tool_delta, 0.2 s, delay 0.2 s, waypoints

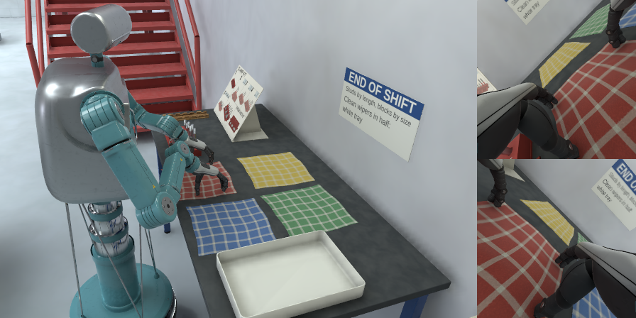R -91 816 1209, 7 100 2, 95 -8 30, 86, tips 15 -4 124, 21 97 125, 5 96 126. L -152 816 1409, 8 100 2, -95 8 -29, 86, tips 15 4 124, 21 -97 125, 4 -97 125. Base. Camera 834, 1 49 87, 100 -2 0

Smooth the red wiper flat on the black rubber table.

R500508502500500500488t501501500i500500500m500500500 L500492502500500500488t500499500i501500499m500500500 B500500500
